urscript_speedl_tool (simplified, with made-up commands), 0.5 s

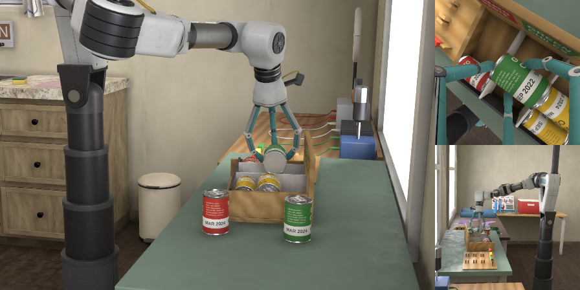R 142 319 1381, 14 93 35, -6 36 -93, 54, tips 0 -28 198, 30 19 199, -31 19 199. Base. Camera 441, 0 21 98, 100 -1 0

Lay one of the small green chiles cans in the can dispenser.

speedl(in_tool([0.001, 0.026, 0.059, 0.10, 0.00, 0.01]), a=5)
rq_move(198)
set_thumb([0.000, 0.000, 0.000])
set_index([0.000, 0.000, 0.000])
set_middle([0.000, 0.000, 0.000])
set_base([0.000, 0.000, 0.000])
